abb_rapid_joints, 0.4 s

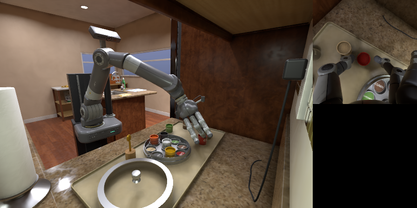R joints -12 26 23 92 -31 34 85, 686 362 68, 49 28 -82, 64 -76 13, 53, tips 0 -39 176, 30 125 157, 0 37 178, -30 125 157. Torso joints 634. Camera 1065 -210 371, -77 59 -24, 61 79 -1
MoveAbsJ [-12.4,26.3,23.4,92.4,-30.7,34.5,85.2], vmax, fine, tool0;
g_MoveTo 52.8;
Set_thumb [0.0,-39.2,175.6];
Set_index [30.3,124.7,156.6];
Set_middle [0.0,36.9,177.9];
Set_ring [-30.3,124.5,157.1];
Set_torso [634.2];

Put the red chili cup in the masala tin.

MoveAbsJ [-13.3,27.3,22.2,93.6,-31.0,31.8,87.0], vmax, fine, tool0;
g_MoveTo 44.6;
Set_thumb [0.0,-32.0,175.7];
Set_index [30.3,124.3,156.9];
Set_middle [0.0,31.8,177.8];
Set_ring [-30.3,124.5,156.1];
